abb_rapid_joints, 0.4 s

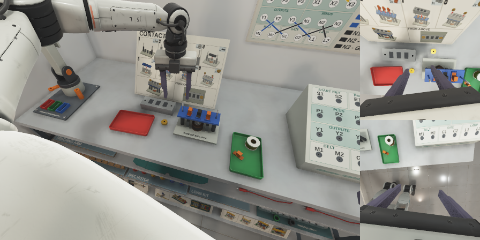R joints 121 64 -100 123 -69 98 -121, 350 -267 254, 0 0 -100, 0 -100 0, 128. L joints 104 42 -112 81 -78 80 59, 541 281 138, 0 0 -100, 40 -91 0, 73. Torso joints 346. Base. Head 29 49. Camera 138 38 532, 57 32 -76, 49 -87 0
T_ROB_R: MoveAbsJ [120.8,64.3,-99.9,123.3,-69.1,97.7,-120.7], vmax, fine, tool0;
T_ROB_R: g_MoveTo 128.0;
T_ROB_L: MoveAbsJ [104.4,42.1,-111.9,80.6,-77.7,80.0,59.2], vmax, fine, tool0;
T_ROB_L: g_MoveTo 73.3;
Set_torso [346.2];
Set_base [0.0,0.0,0.0];
Set_head [29.4,49.3];

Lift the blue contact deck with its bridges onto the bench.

T_ROB_L: MoveAbsJ [103.5,38.6,-109.3,82.1,-77.9,80.9,20.0], vmax, fine, tool0;
Set_base [-0.2,0.0,0.0];
Set_head [29.3,49.2];
